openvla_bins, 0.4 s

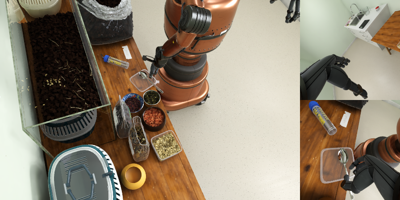R 0 -130 1362, -34 83 45, 5 -46 89, 10, tips 14 23 91, 14 56 91, 5 36 62, -8 34 55. L 453 -312 840, -7 49 87, -35 -83 44, 81, tips 13 10 103, 18 -89 104, 3 -89 105, -11 -90 102. Camera 1180, 7 -49 -87

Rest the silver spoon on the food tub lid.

132 116 98 128 128 128 122 126 113 134 126 145 135 128 128 128 128 128 128 128 128 128 128 128 128 255 128 128 128 128 128 128 128 128 128 128 128 128
